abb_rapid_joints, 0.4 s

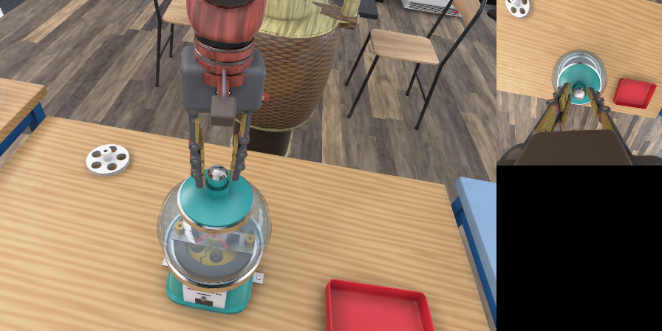R joints -3 28 22 71 0 58 163, 715 35 1041, 1 0 -100, -35 94 0, 38. Torso joints 260. Base. Camera 1051 134 1422, -68 -11 -73, -26 96 9
MoveAbsJ [-2.9,27.5,22.4,71.2,0.0,58.0,162.6], vmax, fine, tool0;
g_MoveTo 37.8;
Set_torso [260.0];
Set_base [0.0,0.0,0.0];

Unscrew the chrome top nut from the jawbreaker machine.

MoveAbsJ [-2.9,27.7,22.4,71.0,0.0,58.2,150.3], vmax, fine, tool0;
g_MoveTo 19.9;
Set_base [0.0,-0.2,0.0];
